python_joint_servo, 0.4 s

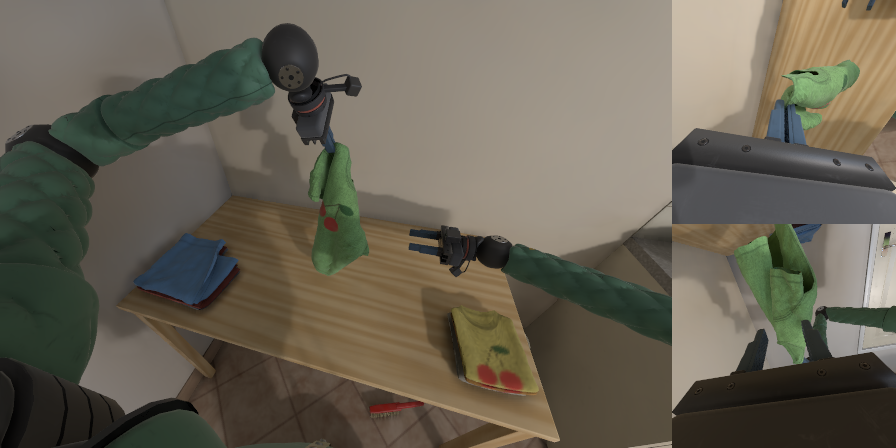R joints 60 57 -82 113 -12 33 -104, 663 -75 1076, 1 100 -4, -100 1 0, 48. L joints 91 54 -68 130 78 -90 -15, 665 169 1329, 49 -16 -85, -87 -6 -49, 2. Torso joints 789. Base. Camera 145 21 1556, 73 19 -66, 25 -97 0
right.servo_j([1.051, 0.993, -1.425, 1.980, -0.203, 0.574, -1.810])
right.gripper.move(0.048)
left.servo_j([1.583, 0.942, -1.186, 2.263, 1.361, -1.568, -0.265])
left.gripper.move(0.002)
torso.move(0.789)
base.move(0.000, 0.000, 0.000)

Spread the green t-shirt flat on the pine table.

left.servo_j([1.579, 0.946, -1.183, 2.244, 1.411, -1.555, -0.446])
left.gripper.move(0.000)
